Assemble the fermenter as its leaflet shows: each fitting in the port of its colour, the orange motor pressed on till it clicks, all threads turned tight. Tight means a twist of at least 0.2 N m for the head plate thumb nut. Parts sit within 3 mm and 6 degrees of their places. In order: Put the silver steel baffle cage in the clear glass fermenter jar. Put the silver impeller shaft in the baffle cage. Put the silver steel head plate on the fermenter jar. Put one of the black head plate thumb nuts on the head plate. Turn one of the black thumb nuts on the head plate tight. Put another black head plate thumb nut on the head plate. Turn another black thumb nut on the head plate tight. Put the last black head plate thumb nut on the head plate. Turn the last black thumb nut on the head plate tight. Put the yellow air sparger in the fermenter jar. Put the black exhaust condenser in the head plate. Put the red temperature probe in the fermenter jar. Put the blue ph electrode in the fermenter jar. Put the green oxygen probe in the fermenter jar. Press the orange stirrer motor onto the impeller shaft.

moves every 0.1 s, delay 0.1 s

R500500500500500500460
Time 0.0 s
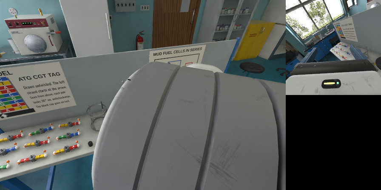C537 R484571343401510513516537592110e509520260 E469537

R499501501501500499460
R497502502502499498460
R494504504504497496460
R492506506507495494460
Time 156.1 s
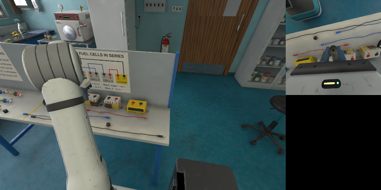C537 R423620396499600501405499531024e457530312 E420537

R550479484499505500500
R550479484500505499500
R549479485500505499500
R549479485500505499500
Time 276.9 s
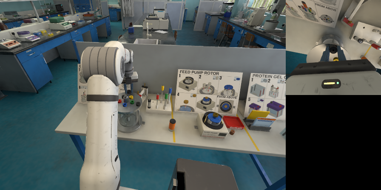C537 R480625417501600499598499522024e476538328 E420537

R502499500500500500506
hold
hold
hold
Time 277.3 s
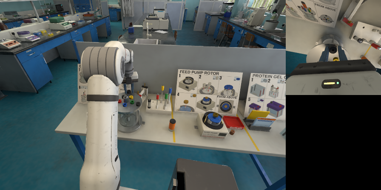C537 R480625417501600499598499522031e476538328 E420537

R499500500500486500500
R499500500500463500500
R500500500500448500500
R500500500500444500500
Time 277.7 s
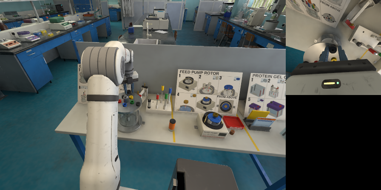C537 R480625417501600499585500553030e476538328 E420537

R500500500500443500500
R500500500500443500500
R500500500500443500500
R500500500500443500500
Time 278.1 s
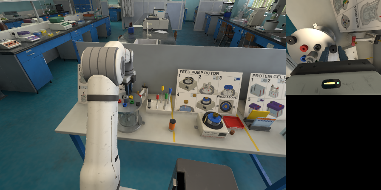C537 R480625417501600499519501598030e476538328 E420537

R500500500500443500500
R500499500500443500500
R500499500500443500500
R500500500500443499500
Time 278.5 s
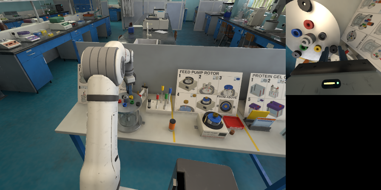C537 R480625417501600499441501581030e476538328 E420537

R500500500500443499500
R500500500500443500500
R500499500500443500500
R500500500500443500500
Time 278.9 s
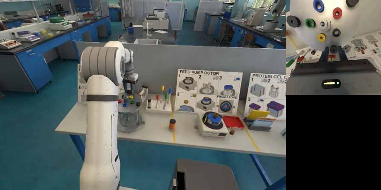C537 R480625417501600499401501511030e476538328 E420537

R500500499500443500500
R500500500500444500500
R500499500500444499500
R500500500500443499500
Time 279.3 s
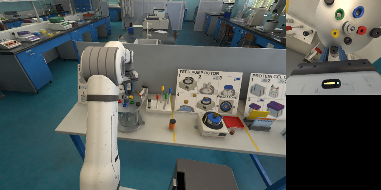C537 R480625417501600500424500435030e476538328 E420537

R500500500500443500500
R500500500500443500500
R500500500500443500500
R500500500500443500500
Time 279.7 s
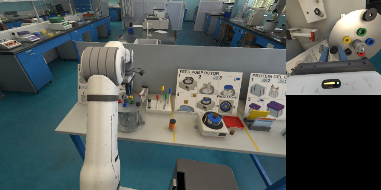C537 R480625417501600499496499400030e476538328 E420537

R500500500500443500500
R500500500500443500500
R500500500500443500500
R500500500500443500500
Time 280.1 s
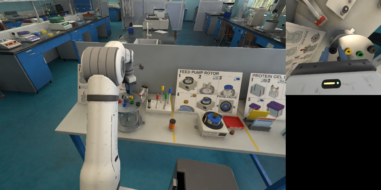C537 R480625417501600499571499429030e476538329 E420537

R500500500500457500500
R500499500500480500500
hold
R500500500500500500483
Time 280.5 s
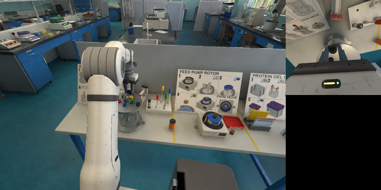C537 R480625417501600499596499471030e476539329 E420537

hold
hold
hold
hold
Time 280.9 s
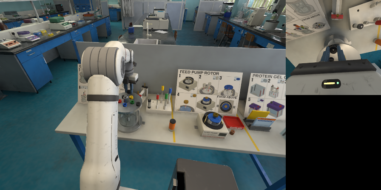C537 R480625417501600499596499471023e476539329 E420537

R501500499500514500500
R501500499500537500500
R501500499500552500500
R501500499500557500500
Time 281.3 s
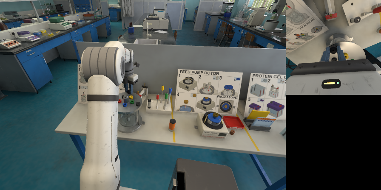C537 R480625417500600499575499434023e476538328 E420537

R501500499500558500500
R501500499500558500500
R501500499500558500500
R501500499500558500500
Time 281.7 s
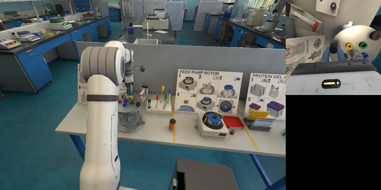C537 R480625417501600499502499400023e476538328 E420537

R501500499500557500500
R501500500500557500500
R501500500500558500500
R501500500500558500500
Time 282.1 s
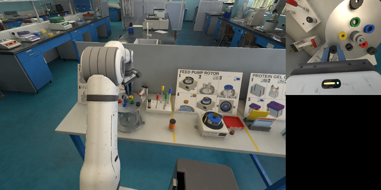C537 R480625417501600499428500430023e476538328 E420537

R501500500500558500500
R501500500500558500500
R501500500500558500500
R502500500500558500500
